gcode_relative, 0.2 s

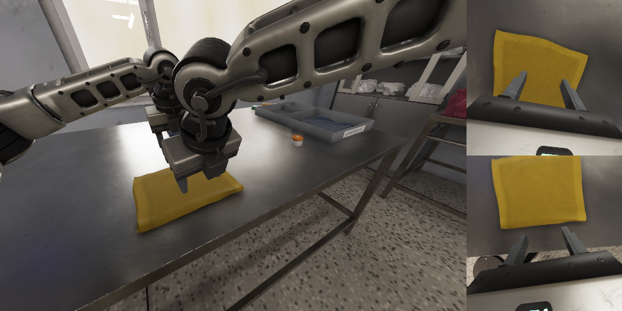R 369 125 124, 34 27 -90, 72 -69 7, 67. L 499 243 121, 18 11 -98, 65 -76 3, 67. Base. Head 10 30. Camera 129 16 325, 85 15 -50, 17 -98 0

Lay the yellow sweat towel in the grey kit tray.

T1 G91 G1 X5.7 Y13.0 Z-4.5 A2.1 B-0.4 C-2.6 S67.2
T2 G91 G1 X7.9 Y10.1 Z-4.8 A1.5 B-0.3 C-0.3 S69.9
